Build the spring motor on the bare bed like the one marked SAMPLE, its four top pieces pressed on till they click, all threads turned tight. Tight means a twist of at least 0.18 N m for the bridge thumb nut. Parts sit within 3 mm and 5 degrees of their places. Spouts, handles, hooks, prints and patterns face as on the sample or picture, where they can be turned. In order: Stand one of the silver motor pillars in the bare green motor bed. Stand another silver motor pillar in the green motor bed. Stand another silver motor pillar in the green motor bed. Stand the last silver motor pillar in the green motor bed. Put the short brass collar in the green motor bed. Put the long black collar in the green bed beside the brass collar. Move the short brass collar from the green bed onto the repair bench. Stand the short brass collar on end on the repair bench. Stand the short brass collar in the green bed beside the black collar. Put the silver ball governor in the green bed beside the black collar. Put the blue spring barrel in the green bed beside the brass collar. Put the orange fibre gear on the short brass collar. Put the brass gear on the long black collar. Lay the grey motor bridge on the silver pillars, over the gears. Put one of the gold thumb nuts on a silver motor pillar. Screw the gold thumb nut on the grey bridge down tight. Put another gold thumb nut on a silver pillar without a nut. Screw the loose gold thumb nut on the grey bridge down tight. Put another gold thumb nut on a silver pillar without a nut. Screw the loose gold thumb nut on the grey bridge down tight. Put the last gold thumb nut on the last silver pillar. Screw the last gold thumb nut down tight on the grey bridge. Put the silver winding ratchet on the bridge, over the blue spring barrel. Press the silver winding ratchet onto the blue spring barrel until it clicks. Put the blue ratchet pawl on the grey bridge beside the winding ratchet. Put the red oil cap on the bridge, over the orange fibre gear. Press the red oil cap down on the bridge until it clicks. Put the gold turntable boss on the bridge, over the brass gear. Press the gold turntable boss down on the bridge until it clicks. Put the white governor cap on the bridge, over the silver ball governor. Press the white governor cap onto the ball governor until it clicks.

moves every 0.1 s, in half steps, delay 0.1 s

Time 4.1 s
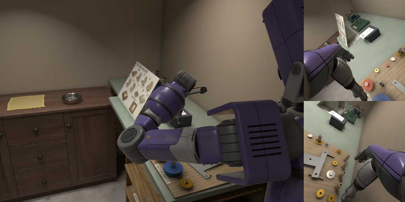C523 R632635496500600500476500597096t515488623i521606624m504606625r487607622e659644431 L530617489500600500523500403096t515512623i521394624m504394625r487393622e493605414

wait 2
Ri501500500r500489501
Ri502500500m501500500r500458494
Rm502500500r502436467
Rm502500500r503448447
Ri501500500r502477457
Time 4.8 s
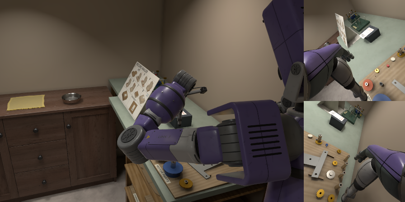C523 R632635496500600500476500597096t515488623i523605624m505606625r488564614e659644431 L530617489500600500523500403096t515512623i521394624m504394625r487393622e493605414

Rr501496478
Rr500499493
Rr500500495
Rr500501496 B500501500
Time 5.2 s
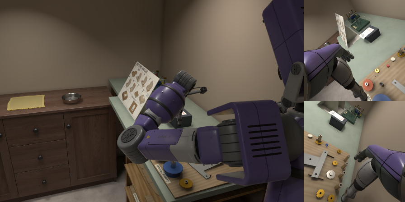C523 R632635496500600500476500597096t515488623i524605624m506606625r490540571e659644431 L530617489500600500523500403096t515512623i521394624m504394625r487393622e493605414

B500503500
B499506500
B499509500
B498513500
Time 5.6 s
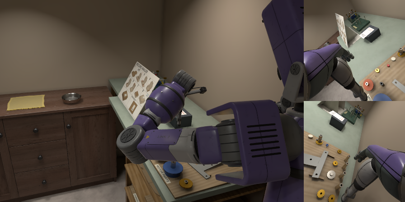C523 R631635496500600500476500597096t515488623i524605624m506606625r490540566e658644431 L529617488500600500523500403096t515512623i521394624m504394625r487393622e492605413

B498516501
B497519501
B497522500
B497525500
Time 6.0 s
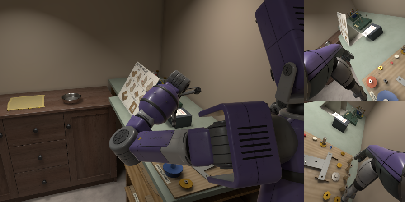C523 R625635493500600500476500597096t515488623i524605624m506606625r490540566e653644429 L523617486500600500524500403096t515512623i521394624m504394625r487393622e486605411

B497527501
B496530501
B495532501
B495534500
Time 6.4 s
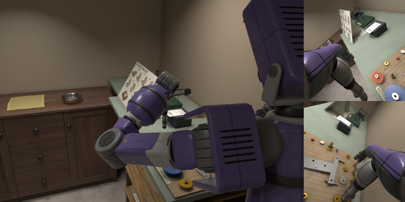C523 R616635490500600500476500597096t515488623i524605624m506606625r490540566e642644425 L514617483500600500524500403096t515512623i521394624m504394625r487393622e476605407

B495536501
B495537501
B495538501
B495540500
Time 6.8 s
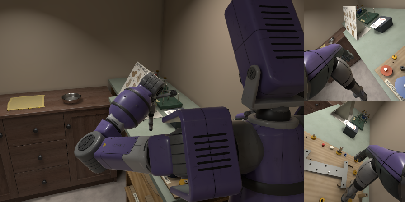C523 R601635484500600500476500597096t515488623i524605624m506606625r490540566e629644419 L499617476500600500524500403096t515512623i521394624m504394625r487393622e462605401

B495541501
B495542501
B495542501
B494542501
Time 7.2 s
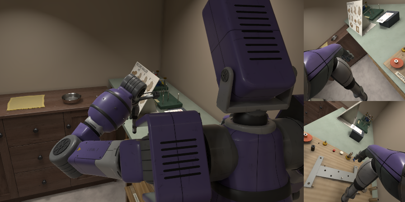C523 R585635478500600500476500597096t515488623i524605624m506606625r490540566e613644414 L483617470500600500524500403096t515512623i521394624m504394625r487393622e446605395

B494542501
B494542501
B495541501
B495540501
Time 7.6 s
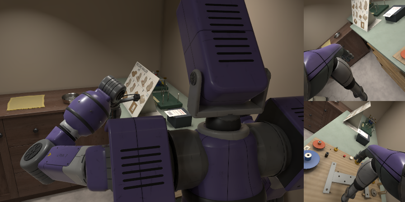C523 R568635472500600500475500597096t515488623i524605624m506606625r490540566e596644407 L467617463500600500524500403096t515512623i521394624m504394625r487393622e430605388

B495538500
B495538500
B495536501
B495534501
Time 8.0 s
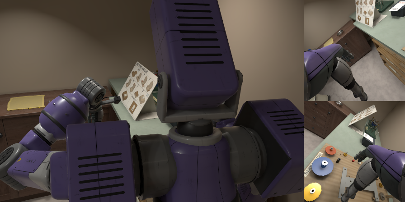C523 R553635466500600500475500597096t515488623i524605624m506606625r490540566e581644401 L451617457500600500525500403096t515512623i521394624m504394625r487393622e415605382

B496532501
B496530500
B497527501
B497525501
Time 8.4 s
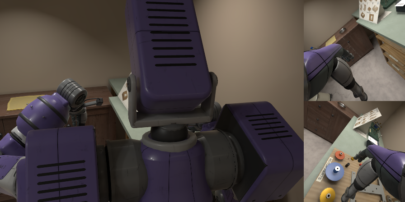C523 R540635461500600500475500597096t515488623i524605624m506606625r490540566e569644396 L438617452500600500525500403096t515512623i521394624m504394625r487393622e402605377

B497522501
B497519500
B498517500
B498514500
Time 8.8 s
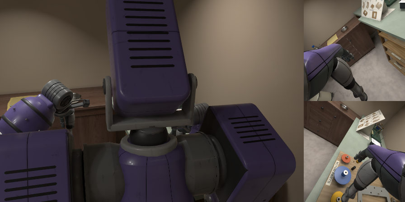C523 R531635457500600500475500597096t515488623i524605624m506606625r490540566e560644393 L429617448500600500525500403096t515512623i521394624m504394625r487393622e394605373

B499511500
B499507500
hold
B502502500
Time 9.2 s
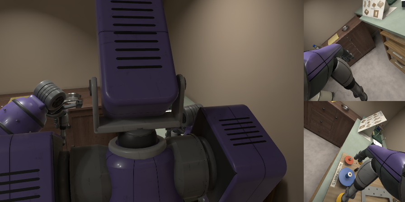C523 R527635455500600500475500597096t515488623i524605624m506606625r490540566e555644391 L425617447500600500525500403096t515512623i521394624m504394625r487393622e389605371

B511505501
B523510501
B536516502
B545521502
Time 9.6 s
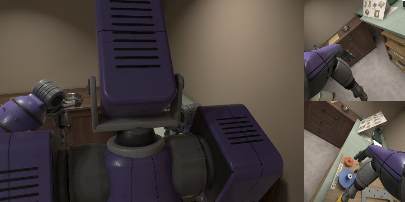C523 R525635458500600500475500597096t515488623i524605624m506606625r490540566e552644395 L423617449500600500525500403096t515512623i521394624m504394625r487393622e386605374

B553524503
B559526503
B561527503
B561528503
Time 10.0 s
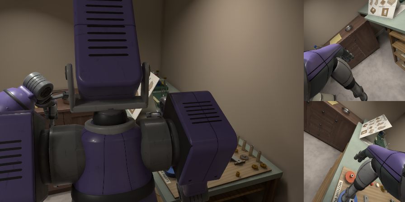C523 R509635477500600500474500597096t515488623i524605624m506606625r490540566e538644413 L407617467500600500526500403096t515512623i521394624m504394625r487393622e372605391

B558526502
B552523502
B545520502
B534515502
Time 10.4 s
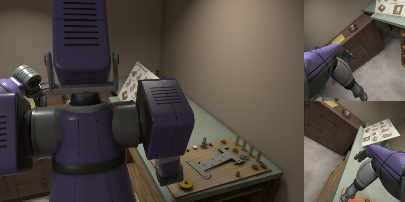C523 R491635498500600500473500596096t515488623i524605624m506606625r490540566e520644434 L389618487500600500527500404096t515512623i521394624m504394625r487393622e355605411

B523510501
B510505501
hold
hold
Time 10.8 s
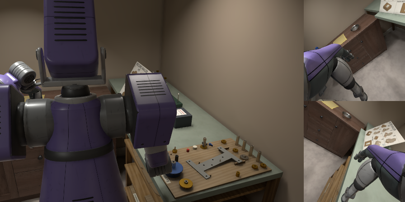C523 R483635507500600499473501596096t515488623i524605624m506606625r490540566e513644443 L381618496500600500527499404096t515512623i521394624m504394625r487393622e347605420

hold
hold
hold
hold
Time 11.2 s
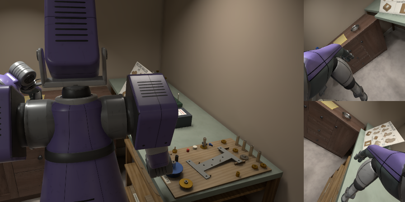C523 R483635506500600500473500596096t515488623i524605624m506606625r490540566e513644442 L382617495500600500527500404096t515512623i521394624m504394625r487393622e347605419

hold
hold
hold
hold
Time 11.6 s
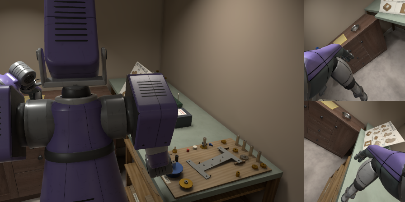C523 R483635506500600500473500596096t515488623i524605624m506606625r490540566e513644443 L382617495500600500527500404096t515512623i521394624m504394625r487393622e347605419

R498498501
R497494507503498498500
R492490514505496497500e517488516
R490486522509494495500e531482523
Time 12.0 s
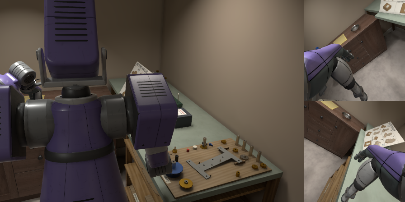C523 R483634507501600501472500596096t515488623i524605624m506606625r490540566e513643443 L382617495500600500527500404096t515512623i521394624m504394625r487393622e347605419

R487480529509490492500e539474533
R486478534511490491500e542466538
R485478537512490488500e550456540
R490482541512490485500e560448541
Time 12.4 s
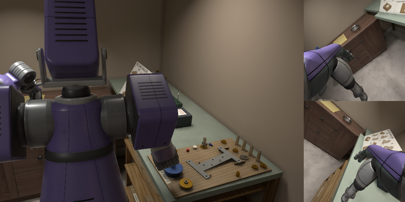C523 R481631513506600507467495594096t515488623i524605624m506606625r490540566e520638450 L382617495500600500527500404096t515512623i521394624m504394625r487393622e347605419

R498486543512490485500e567436541
R511492545509492485500e575428538
R527498547507496484500e579416534
R548506548504502483500e582408523
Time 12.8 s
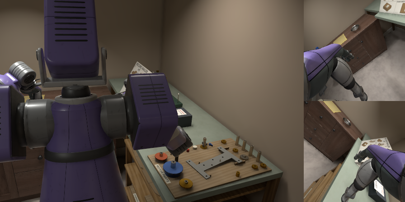C523 R480628522516598515460492591096t515488623i524605624m506606625r490540566e533626458 L382618495500600500527500404096t515512623i521394624m504394625r487393622e347605419

R576510547500510484500e584400512
R602514543499518487500e584398495
R630516540498526489500e585396481
R661514533496534493500e584396465
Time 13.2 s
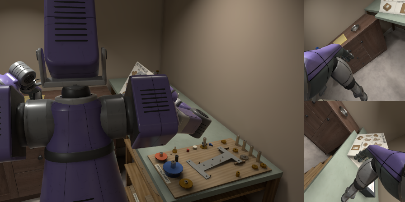C523 R495630531528595514465496594096t515488623i524605624m506606625r490540566e549607461 L382618495500600500527500404096t515512623i521394624m504394625r487393622e347605419

R683512519496540498500e579404449
R701504503497548502500e572410434
R708502483500552507500e563420424
R717500463502556511500e558430411
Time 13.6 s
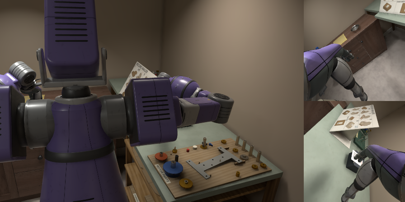C523 R531632535533594503492500600096t515488623i524605624m506606625r490540566e566587452 L382617495500600500527500404096t515512623i521394624m504394625r487393622e347605419

R714504444506558513500
R704502427507560515500e541456402 Le500500500
R690510412508558516500e532468403
R670512403511556519500e524482405
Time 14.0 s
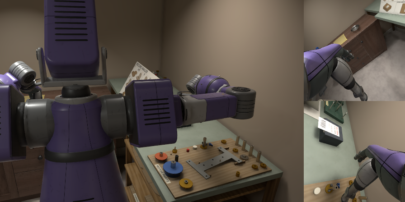C523 R574633525524597494532498595096t515488623i524605624m506606625r490540566e576574433 L382617495500600500527500404096t515512623i521394624m504394625r487393622e347604419

R645518399510550517500e516488415
R623522401509546515500e510498421
R596520411509538515500e506500433
R575520423508532514500e503500447
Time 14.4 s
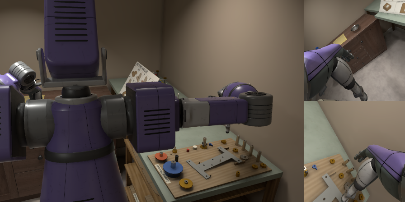C523 R604636505509599495565498576096t515488623i524605624m506606625r490540566e580572415 L382617495500600500527500404096t515512623i521394624m504394625r487393622e347605419

R557518437506526510500e500502458
R537514456506518506500e499504468
R519506474504510502500
hold
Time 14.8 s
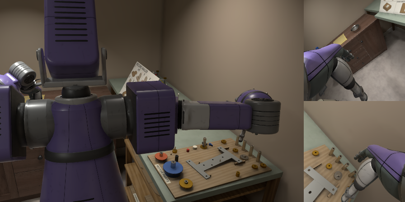C523 R616640492501600499577500564096t515488623i524605624m506606625r490540566e580572405 L382618495500600500527500404096t515512623i521394624m504394625r487393622e347605419

R500502500
hold
hold
R518512503499506498500t500503501i500494501m500497500
